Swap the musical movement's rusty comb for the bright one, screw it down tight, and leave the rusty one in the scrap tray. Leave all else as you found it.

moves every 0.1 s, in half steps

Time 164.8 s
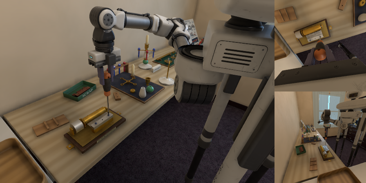C532 R471584390500600498562501578031e543541443

R499500498500378500500e499490498
R500500500500378500500e497496499
R502500499500376500500e496496498
R500500500500376500500e496502501
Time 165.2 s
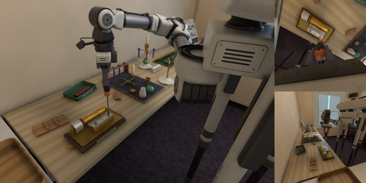C532 R471584390502600500480501598031e542541443

R500500500501376502500e499496498
R499500498501378502500e497498499
R500498500503378501500e497498499
R500500500502376499500e502492499
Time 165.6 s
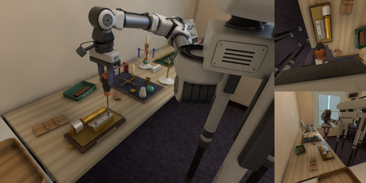C532 R471584390501600502412500548031e542540443

R500500500500376500500e502498499
R500500500500378500500e504496499
R500500500500378500500e506500501
R500500500500378500500e501506502
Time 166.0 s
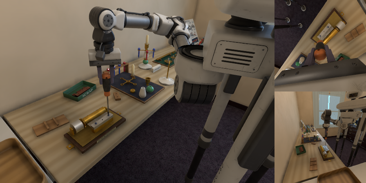C532 R471584390500600502407501464031e542540442

R500498500500376500500e506502501
R500498500500376500500e499512503
R502500499501384502500e504502499
R500500500500426500500e506492498
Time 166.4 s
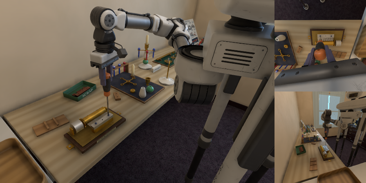C532 R471584389498600501464501407031e543541443

R501500502500470500500
hold
R500500500
hold
R499504498
